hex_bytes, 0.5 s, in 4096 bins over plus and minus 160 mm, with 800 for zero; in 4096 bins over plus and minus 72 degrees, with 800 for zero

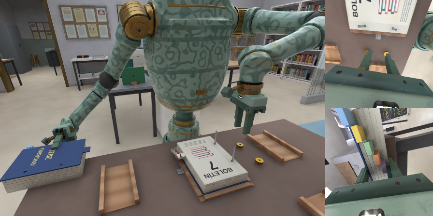R -390 378 476, 29 1 -96, 0 100 1, 48. L 257 280 471, 0 100 -1, -15 1 99, 38. Base. Camera 403, -1 40 92, 100 3 0

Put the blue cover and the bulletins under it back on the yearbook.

7FE58F8138128027FBA46800800800800800800A87800800800
